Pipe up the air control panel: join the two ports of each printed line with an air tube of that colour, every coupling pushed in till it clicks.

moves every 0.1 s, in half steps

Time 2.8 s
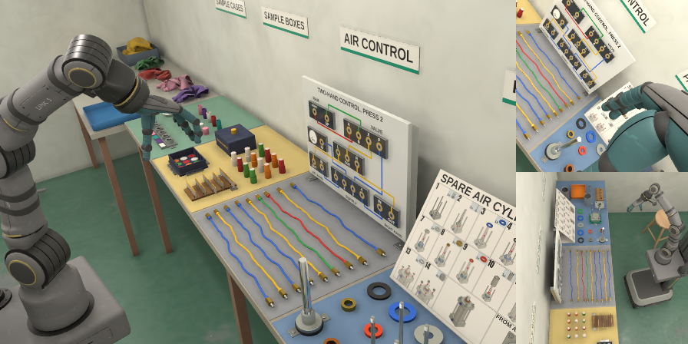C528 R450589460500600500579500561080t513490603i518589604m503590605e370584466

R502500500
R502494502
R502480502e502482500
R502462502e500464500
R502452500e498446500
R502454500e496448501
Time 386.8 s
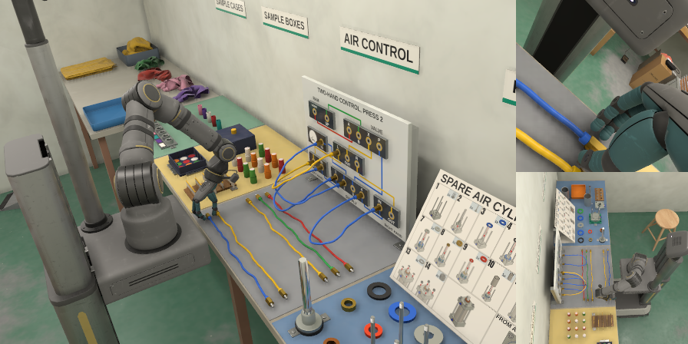C528 R432713591507600498409505458022t512522604i518557605m503557605e406607579

hold
hold
hold
R504508501t500505500i500497501m500497501
R505506503
Rm500497501
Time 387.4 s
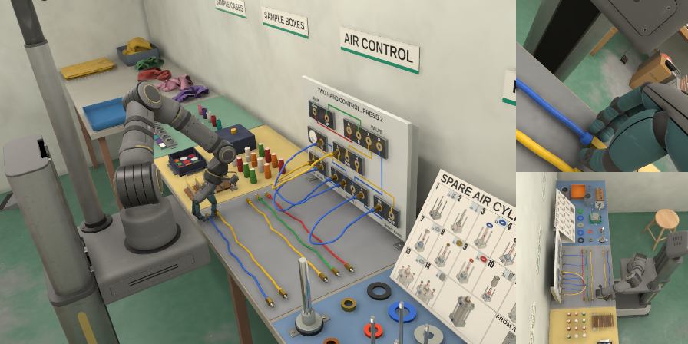C528 R432713591506600498409505458017t513525605i518554605m503554605e406608579

Rt500505500i500495500m500496501
R505508503t500502500i500496500m500497500
Rt501507498i500494498m500498499
Rt501513495i499490496m500496498
Rt502518493i499487495m500495498
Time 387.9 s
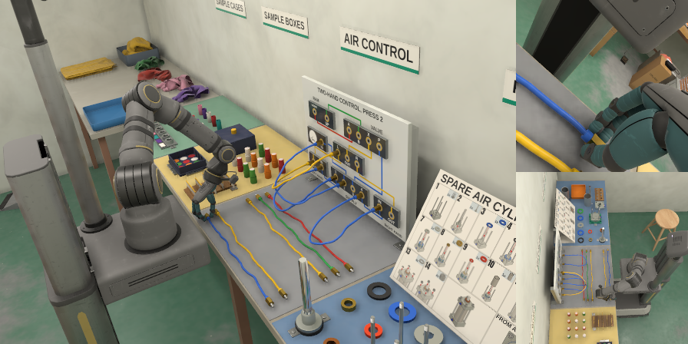C528 R431713591506600497409505458012t513528604i518554606m503552605e406608579

R502500500500500500500t501516494i499486495m500494498
hold
Rm500494498
hold
Rt501514495i499489496
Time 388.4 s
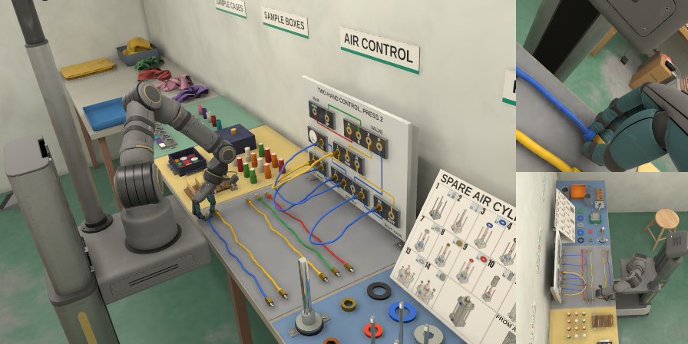C528 R432713591506600497409504458008t513530604i518551605m503551604e406608579

Rt500507498i500495499m500498499
Rt500500499i500501500m500501500
Rt500499500
Rt500499500i500502500m500502500
Rt500498500i500502500m500502500
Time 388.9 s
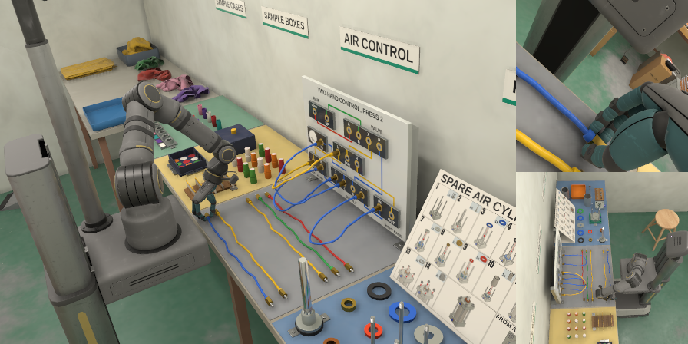C528 R432713591506600497409505458012t513528604i518553605m503553605e406608579

Rt500498500i500503500m500503500
Rt500498500i500503500m500503500
Ri500503500
hold
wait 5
R504492499
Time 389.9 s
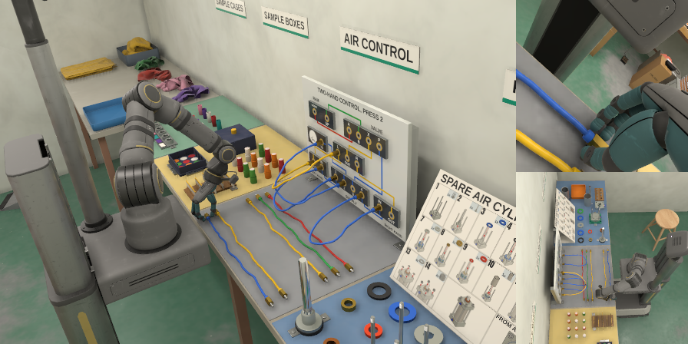C528 R432713591506600497409505458017t513526604i518556605m503556604e406608579

R504482501502500498500
R506466501t500498500i500499500
R504454501t500497500
R502446500
R502448500t500497501i500500501m501500501
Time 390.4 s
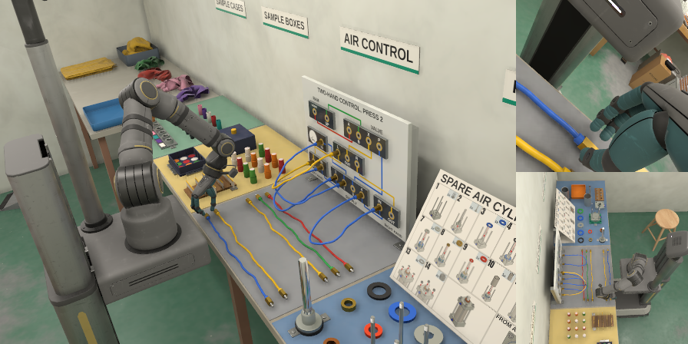C528 R432707591508600498409506458019t512524604i518556605m503556604e405603576

R502460498
R502476498i500501500
hold
hold
hold
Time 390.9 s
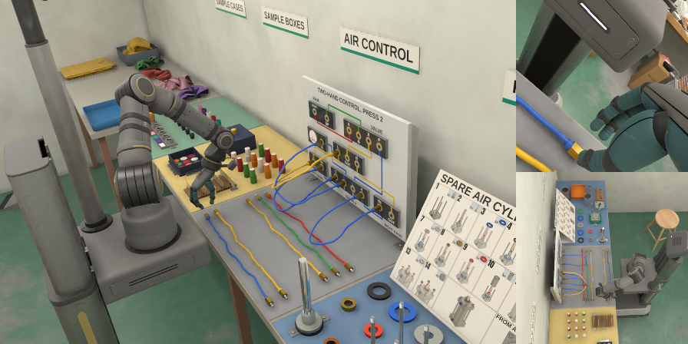C528 R432702591508600498409506458022t512522605i518557605m504556605e404600574

R496518499502504500500
R489538498502508500500
R489554498502508498500
R493558497502506498500
R500552498
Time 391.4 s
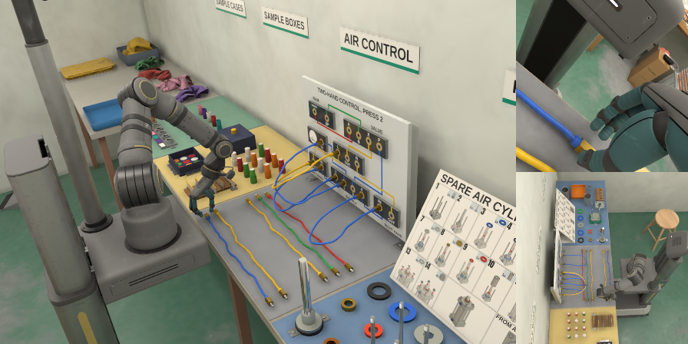C528 R431710591509600498408507462022t512522605i518557605m504556605e405603576

R502542498
R502526500
hold
Rm500502501
hold
Ri499501501m499503501
Rm499503502
Rt500506500i500497501m500497501
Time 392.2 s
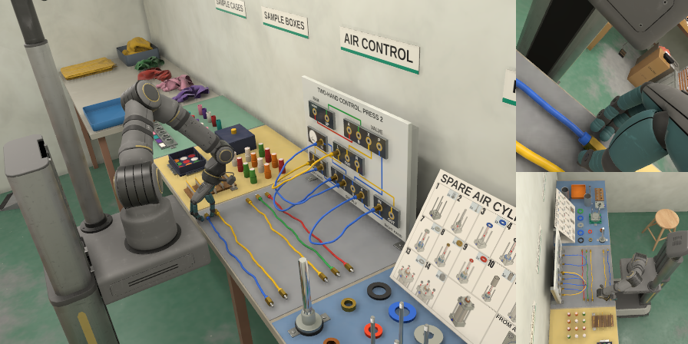C528 R430713591508600499408507462021t512522605i518556605m504555604e406606578

R504508501
R504506501t500506500i500496501m500496501
Rt500505499i500495500m500496500
Ri500497499m500499500
Rt501510496i499493497m500497498
